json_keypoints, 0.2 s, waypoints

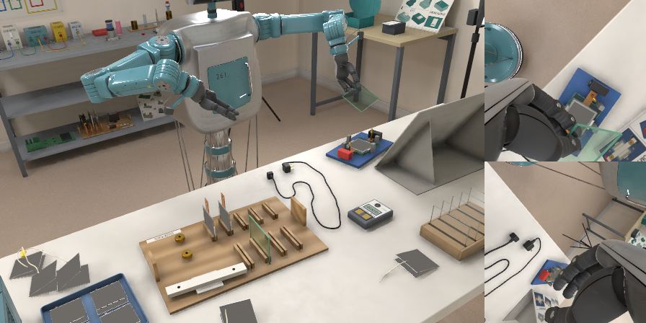R 493 -281 271, 80 42 -43, -59 70 -41, 22, tips 15 29 125, 24 65 125, 6 66 125. L 549 246 221, 87 -17 -47, 46 -9 88, 0, tips 15 -40 124, 24 -52 125, 6 -53 125. Base. Camera 1430 -987 785, -68 53 -50, 64 77 -6
{"right": {"points": [397.4, -331.5, 322.1, 505.7, -295.6, 279.5, 481.1, -266.4, 262.2], "thumb": [15.3, 28.7, 124.6], "index": [24.1, 65.3, 125.4], "middle": [6.0, 65.9, 124.9]}, "left": {"points": [445.4, 266.5, 277.7, 553.8, 245.1, 229.9, 544.6, 246.8, 212.3], "thumb": [15.3, -39.9, 124.2], "index": [24.4, -52.3, 125.2], "middle": [5.7, -52.8, 125.3]}, "base": [0.0, 0.0, 0.000]}

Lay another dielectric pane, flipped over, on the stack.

{"right": {"points": [397.5, -331.1, 322.2, 505.7, -295.2, 279.5, 481.2, -266.1, 262.2], "thumb": [15.0, 29.0, 124.2], "index": [24.0, 65.0, 125.2], "middle": [6.2, 65.6, 124.7]}, "left": {"points": [460.5, 257.9, 206.8, 569.1, 237.0, 159.2, 559.8, 238.7, 141.6], "thumb": [17.2, -58.0, 117.3], "index": [21.8, -43.2, 121.6], "middle": [5.2, -43.1, 120.4]}, "base": [0.0, -0.2, 0.000]}
